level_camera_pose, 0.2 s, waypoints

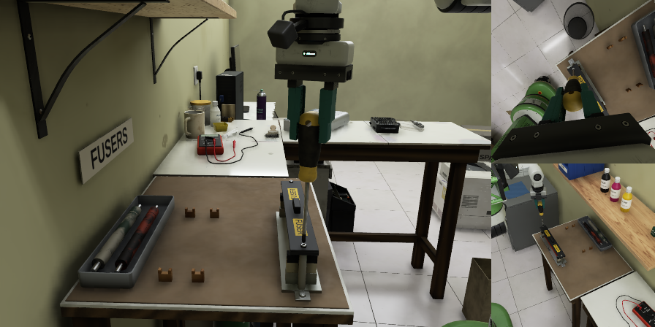R 92 133 565, 0 100 0, -91 0 42, 31. Base. Camera 398, 0 31 95, 100 0 0
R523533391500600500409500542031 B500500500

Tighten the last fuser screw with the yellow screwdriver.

R523533391500600500400500491021
